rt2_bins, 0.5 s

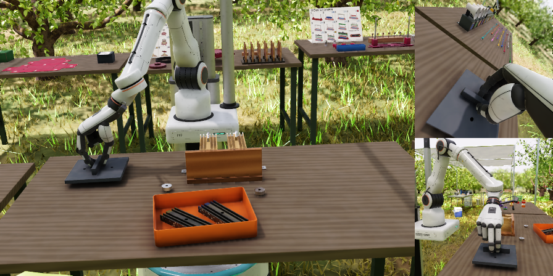R 531 -301 53, 0 0 -100, 1 -100 0, 10, tips 22 53 175, 33 84 177, 9 85 177, -14 60 80, -31 59 73. Base. Camera 2033 118 667, -94 -3 -34, -2 100 -5

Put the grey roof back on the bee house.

0 127 197 170 128 128 128 255 128 128 128 128 128 128 128 128 128 128 128 128 128 128 128 128 128 128
